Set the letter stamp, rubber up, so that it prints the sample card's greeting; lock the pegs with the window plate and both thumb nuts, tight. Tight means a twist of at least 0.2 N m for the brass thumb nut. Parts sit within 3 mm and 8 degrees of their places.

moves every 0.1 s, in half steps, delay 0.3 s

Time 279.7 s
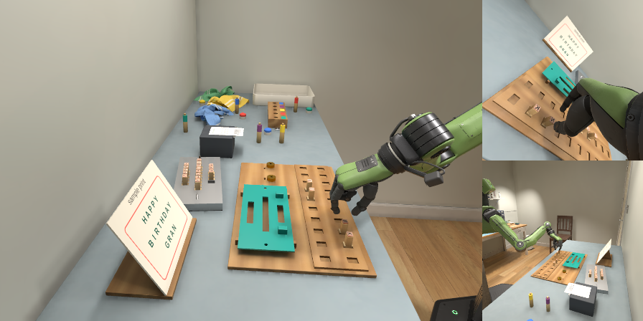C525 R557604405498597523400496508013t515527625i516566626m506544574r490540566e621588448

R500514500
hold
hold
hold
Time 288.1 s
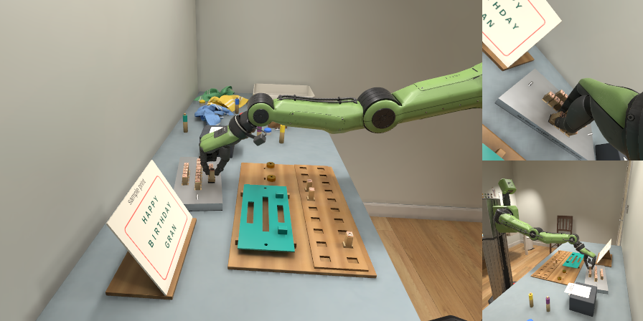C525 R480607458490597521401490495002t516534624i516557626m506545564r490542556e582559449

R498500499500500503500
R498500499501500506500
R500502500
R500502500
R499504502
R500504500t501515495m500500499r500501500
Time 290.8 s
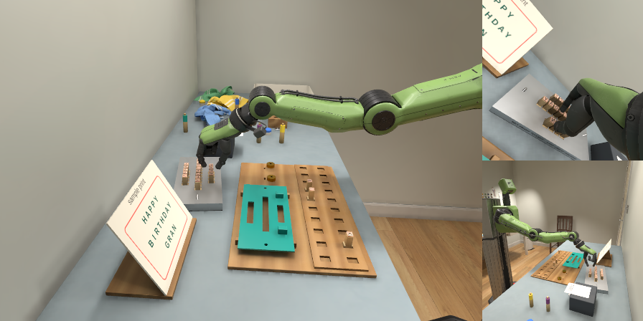C525 R480600458488598519401488500012t515528624i515566625m507543567r490542560e583560450

R551420522482530497500m500501503
R565436527486530495500m500500502
R572460531492528494500
R569478528495524494500m499500501
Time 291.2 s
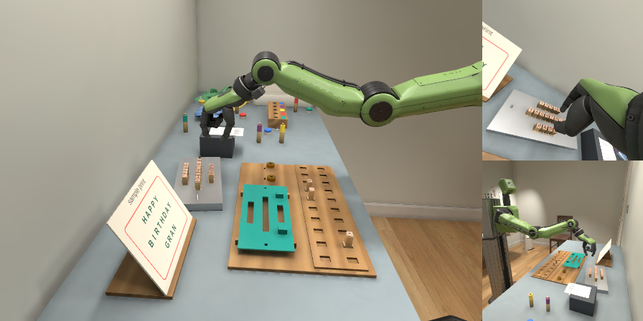C525 R484580460492600506403491521012t515528624i515566625m507544571r490541565e582556452

R545494517496516495500m499499501
R517500508
Rm500500501
Rm500500501
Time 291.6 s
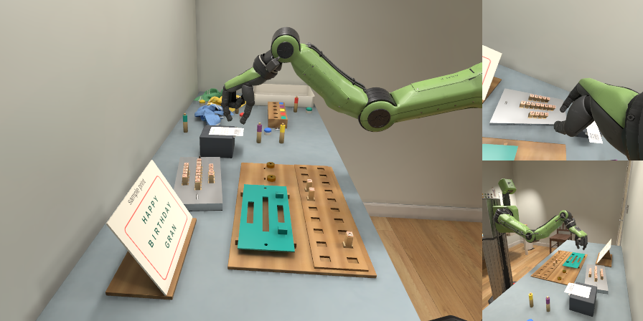C525 R498570465496600500409496541012t515528624i515565625m506544573r490540566e585562458

B501500501
B508500510
B521500526
R495504494 B536501544
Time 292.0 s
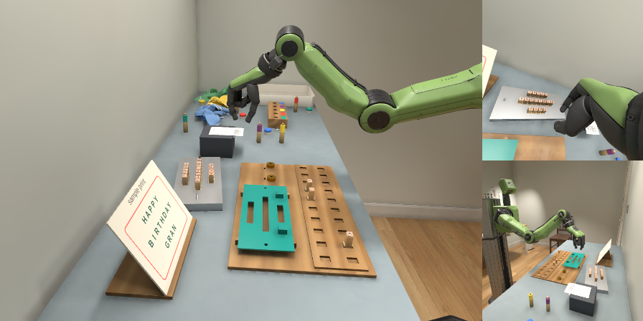C525 R500570466497600500410497543012t515528624i515565625m506544574r490540566e585563459

R492508491501498498500 B548503559
R493506492 B554503567
B555504567
B550503561
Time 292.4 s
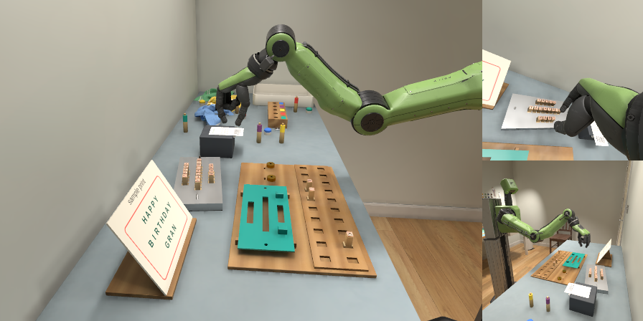C525 R490570452496600499407497538011t515528624i515565625m506543574r490540566e574563450

B542502551
B529501533
R505496506 B513501516
B497501504
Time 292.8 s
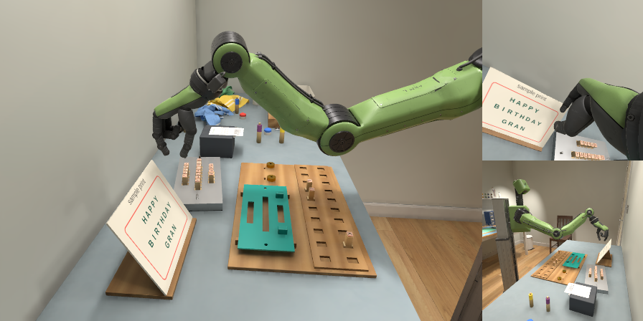C525 R462571403497600499402498518011t515528624i515565625m506543574r490540566e547563419

R507492508 B483501500
R505494504 B471501502
B460500505
B450500508
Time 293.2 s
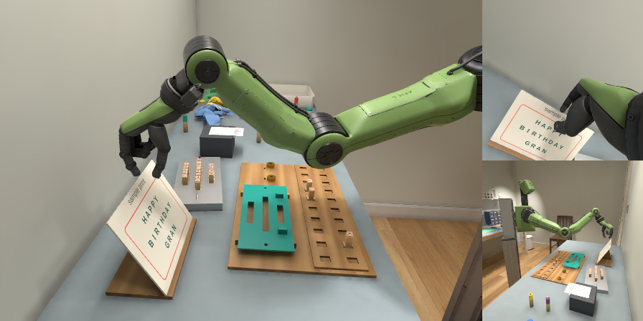C525 R456571388498600500401498512011t515528624i515565625m506543574r490540566e540563408

B442500508
B436500508
B433500509
B434500509
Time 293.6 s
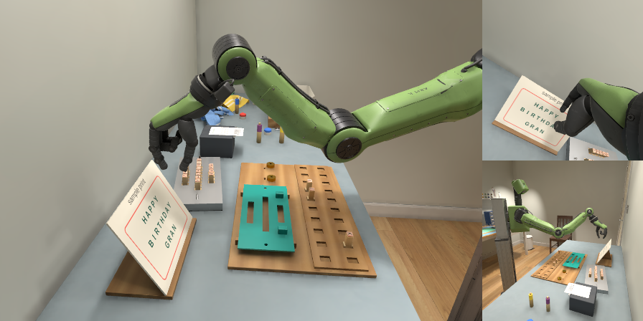C525 R469571394498600500401498511011t515528624i515565625m506543574r490540566e553563416

B436500509
B441500509
B448500507
B457500506
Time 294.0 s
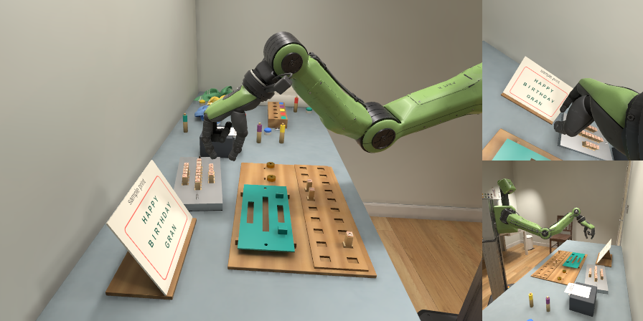C525 R492570406497600499400497509011t515528624i515565625m506543574r490540566e575563429

B468500504
B480500503
hold
hold
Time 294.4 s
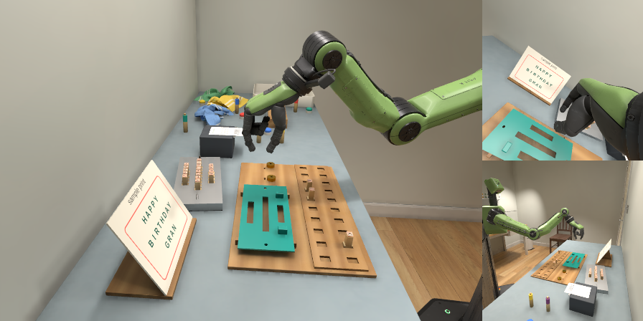C525 R511570416497600499400497507011t515528624i515565625m506543574r490540566e593563440

hold
hold
hold
hold
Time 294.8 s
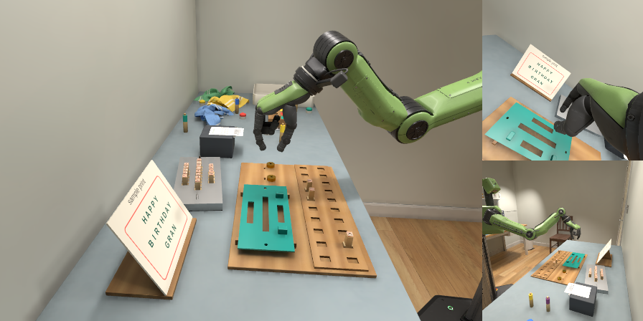C525 R515570416497600499400497506011t515528624i515565625m506543574r490540566e597563442

hold
hold
hold
R500500500500500500500
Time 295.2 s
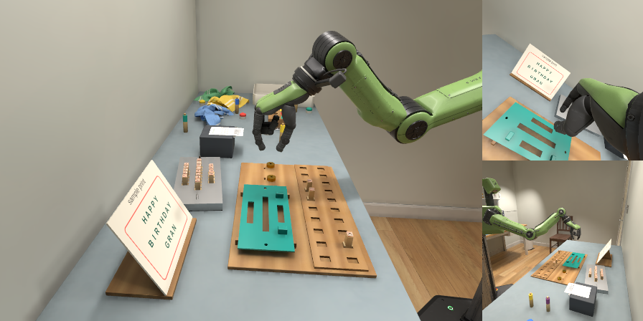C525 R515570417497600499400497506011t515528624i515565625m506543574r490540566e596563442

R500500500
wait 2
Rt500498501i500504501m500500501
Rt499484502i499521500m500502508r500500506
Rt500461498i501543494m498526534r499509529
